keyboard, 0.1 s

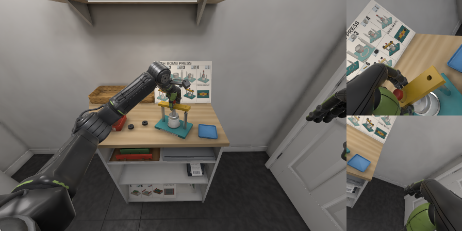R 333 192 194, 0 100 0, 30 0 95, 96, tips 15 -12 123, 21 106 124, 4 106 125, -13 107 122, -28 104 102. L 4 347 547, -3 100 1, -46 -1 -89, 29, tips 13 -24 124, 24 -67 125, 6 -68 125, -10 -43 56, -22 -41 51. Camera 495, 0 60 80, 100 0 0

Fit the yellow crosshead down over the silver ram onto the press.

L> r2 i1 x24
